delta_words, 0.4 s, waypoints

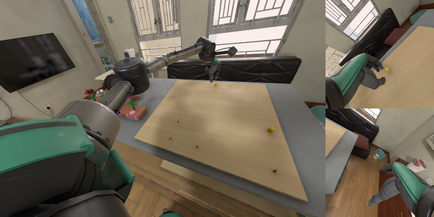R 498 83 -42, 0 100 0, 70 0 72, 96, tips 15 -12 123, 21 106 124, 4 106 125, -13 107 122, -28 104 102. L 241 301 588, 2 100 3, -63 3 -77, 24, tips 15 -27 124, 24 -67 126, 7 -67 125, -10 -40 66, -21 -39 59. Base. Head 45 30. Camera 1216, -10 62 78, 99 16 0

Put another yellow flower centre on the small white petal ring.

R right 0 L right 22 down 12 away 7 ccw 1 tipright 1 open 1t500501500i500501500r500500499l500500500 B500500500
